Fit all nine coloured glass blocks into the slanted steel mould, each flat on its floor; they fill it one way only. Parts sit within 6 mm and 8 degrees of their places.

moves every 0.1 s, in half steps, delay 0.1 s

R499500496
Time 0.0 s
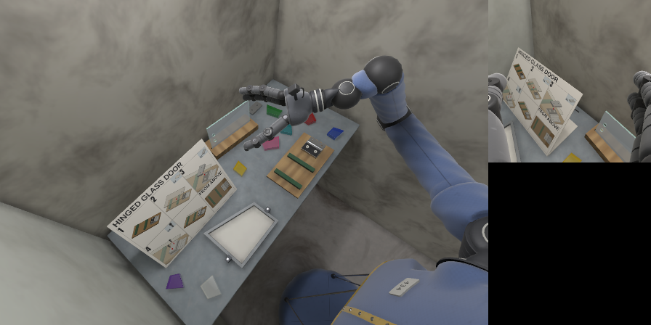C561 R499636360404529498496493600152t500408677i515590678m485590678e641691401

B496501501
B487505505
B475509510
B463513514
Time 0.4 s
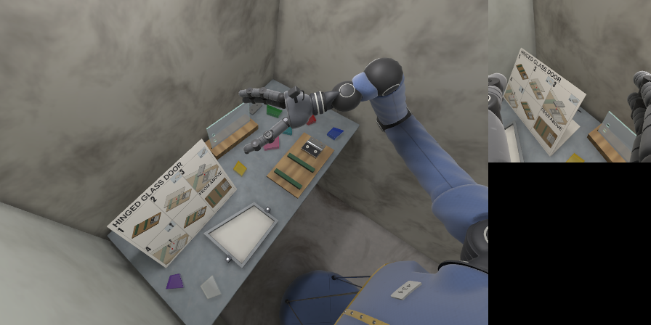C561 R499637356404529497495494600152t500408677i515590678m485590678e641691399

B453517517
R501500496 B446519520
B442520522
B441520522
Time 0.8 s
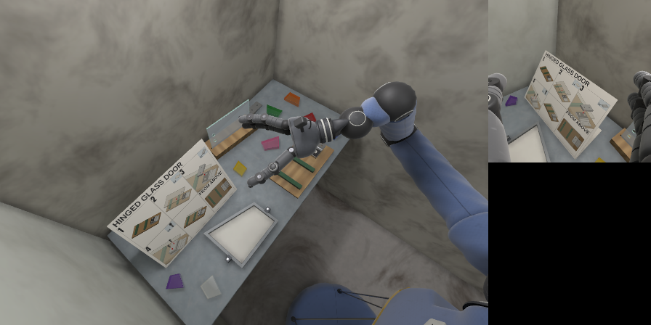C561 R500636329405529492489494599152t500408677i515590678m485590678e640690382

B444520521
B448518520
B457515516
B467512512
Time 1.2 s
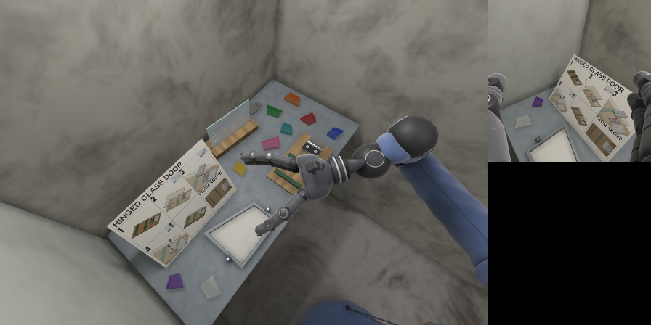C561 R503636300405529486484493598152t500408677i515590678m485590678e639691361

B480508507
hold
hold
hold
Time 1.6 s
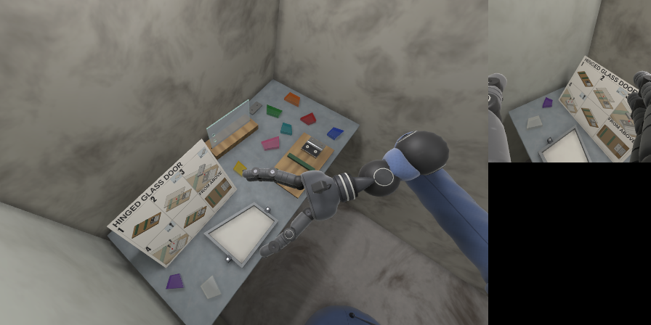C561 R505636292406529485482494598152t500408677i515590678m485590678e640691352

hold
R506514515t500501500i500499500m500499500e551492507
R507532541498502499500t500510500i500490500m500490500e585502505
R515552573485504499500t500512500i500488500m500488500
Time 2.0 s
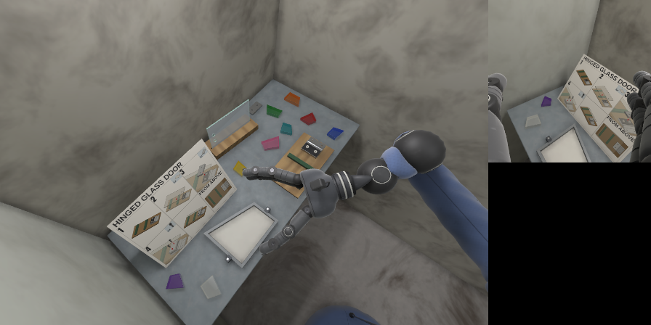C561 R505639295406530485482494598152t500409677i515589678m485589678e643690353

R517568588473508497500t500511499i500489499m500489499
R519576599456514493500t500508499i500490499m500490499
R518574597441518493500t500507500i500489500m500489500
R517566586431522491500t500506500i500488500m500488500
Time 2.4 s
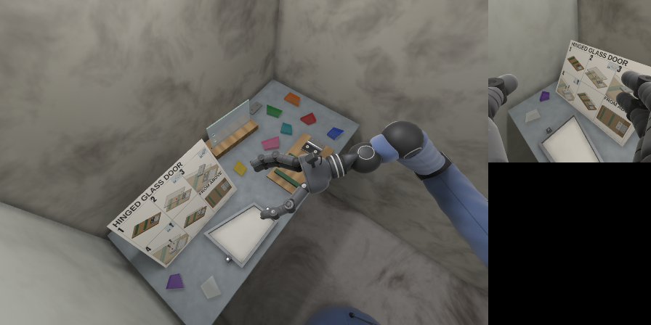C561 R509655317406530484492526596124t500425677i515571678m485571678e667701348

R515562579425524490500t500506500i500488500m500488500
R514558577425526485500t500507500i500488500m500488500e530534479
R513558574424526481500t500508500i500488500m500488500
R512556572426528475500t500509500i500488500m500488500
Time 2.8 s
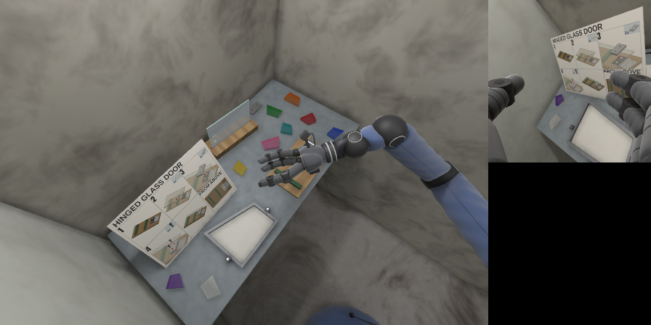C561 R511666332406531484510568572104t500432677i515558678m485558678e674708345

R512554572431530468500t500509500i500488500m500488500
R510550569435534461500t500509500i500495500m500495500
R511550567439536454500t500509500i500495500m500495500
R510548565443538451500t500509500i500496500m500496500e445444532
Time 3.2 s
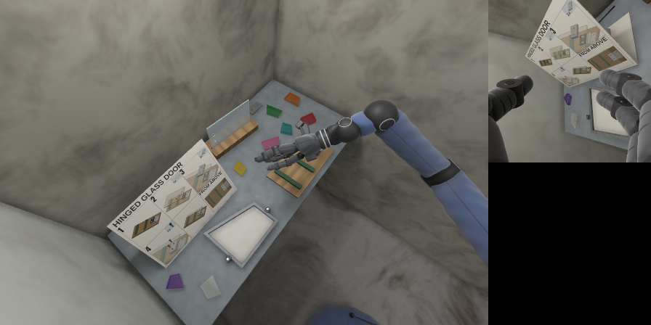C561 R514678348412546486542587525081t500443677i515547678m485547678e674705346

R509546562447542450500t500511500
R507540553456540456500t500505500i500495500m500495500e447434531
R506532544467536461500i500499500m500499500e476416532
R507528541472534465500t500505499i500497499m500497499e492404531
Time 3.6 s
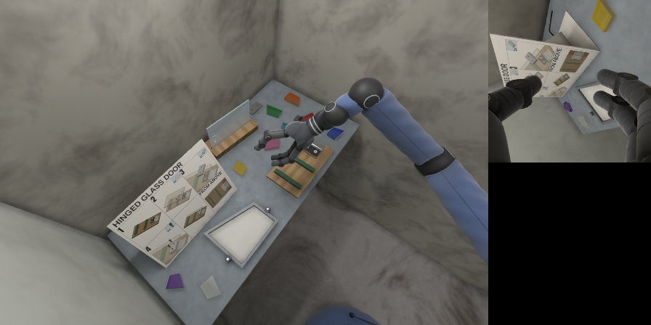C561 R516688361427568488568570478067t500453677i515542678m485542678e664694352

R506528538475534468500t500502500i500501500m500501500e495406526
R505528535478534471500e492408523
R505528535480536472500e487412519
R505528535480536472500e482414515
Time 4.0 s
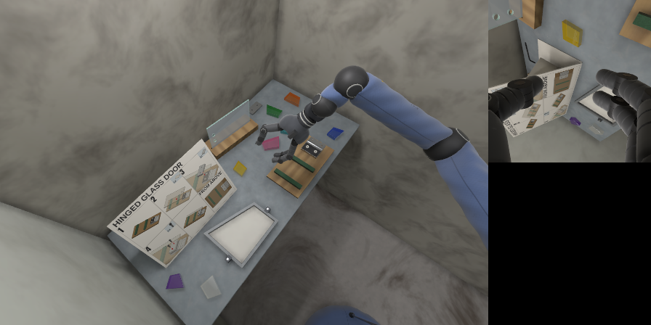C561 R517695370441580490572547449065t500455677i515542678m485542678e662674357

R504528537482538473500i500501500m500501500e475416513
R506530538484538471500e467414510
R506530538484540471500e459416507
R504534539487542470500e450414504
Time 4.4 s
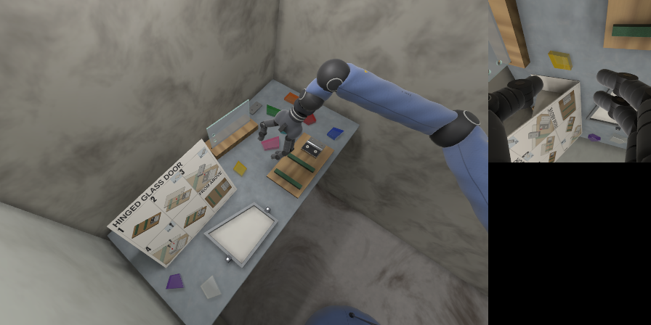C561 R518702379457590493562524425066t500455677i515543678m485543678e657656360

R503538541489542469500
R504538546492542468500e428414495
R505550554495540465500e407404488
R507558566500540462500e384414480
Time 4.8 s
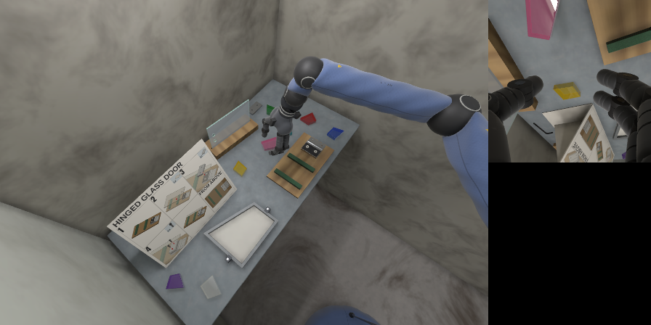C561 R520711389476597495538505408066t500455677i515543678m485543678e644639360

R509570566503534465500e380438474
R509570566505524472500e391458472
R507562553506512483500e419478477
R506550534e448490486
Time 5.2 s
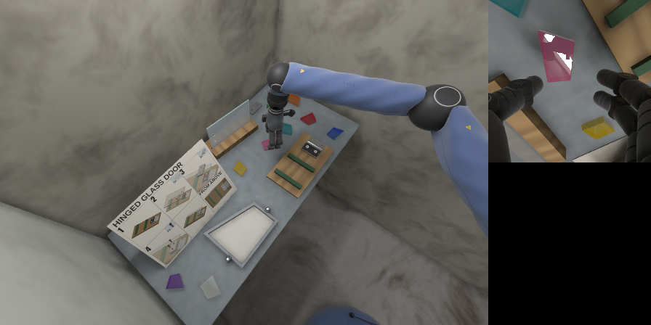C561 R523725405498600499517499401066t500455677i515543678m485543678e621625355

R504532514503500497500e477496492
hold
hold
hold
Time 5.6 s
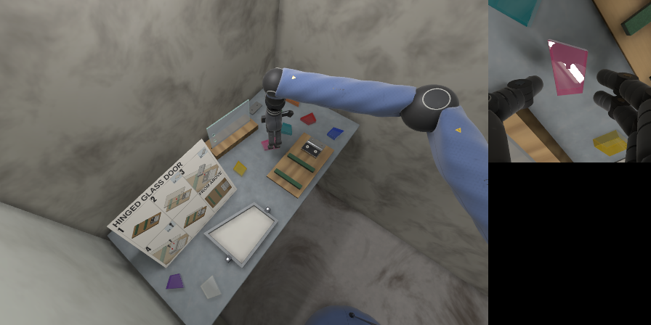C561 R523730408500600500516500401066t500455677i515543678m485543678e615623353

hold
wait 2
R500500494
hold
R500500494
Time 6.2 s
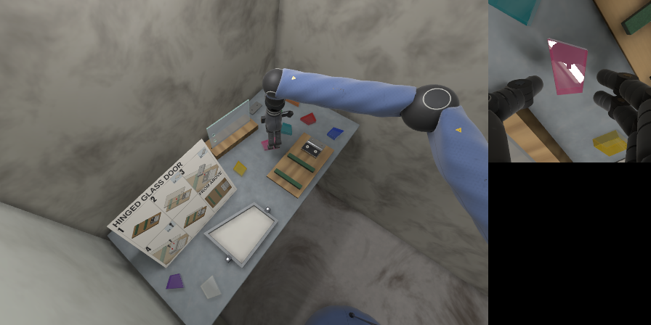C561 R523730408500600500516500401066t500455677i515543678m485543678e615623353

hold
hold
R502510507e489498496
R506524515e485498495
